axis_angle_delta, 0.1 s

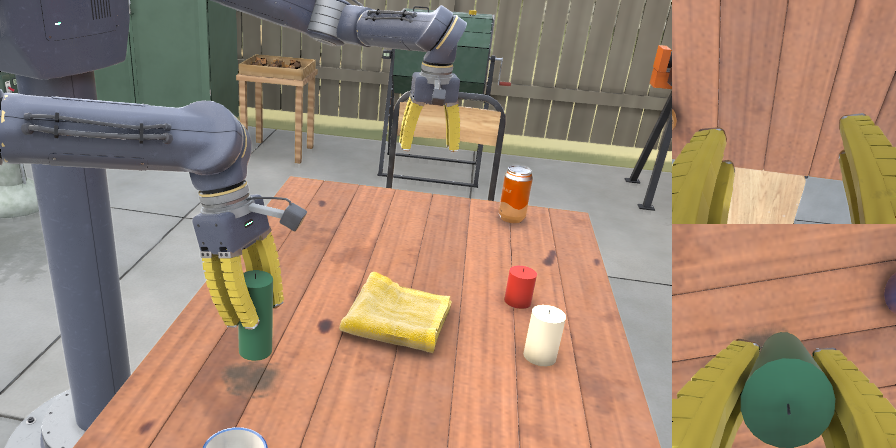R 694 -310 876, 27 -1 -96, -1 -100 1, 38. L 699 350 923, 0 0 -100, -87 -50 0, 81. Camera 1113 -926 1370, -40 81 -44, 89 46 4

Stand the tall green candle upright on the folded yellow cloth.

right position: 2.1 5.0 0.0; rotation: -0.11 -0.97 0.20 0.2; gripper: 0.0
left rotation: -0.87 -0.48 0.06 0.1; gripper: 8.0
